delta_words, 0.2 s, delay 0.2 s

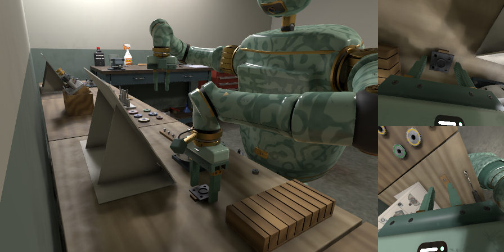R -106 160 974, -1 100 0, 98 1 20, 32. L 42 322 507, -1 100 -1, -52 0 86, 68. Base. Camera 342, 1 31 95, 100 -2 0

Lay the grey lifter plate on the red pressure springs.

R right 0 L down 4 tipaway 0
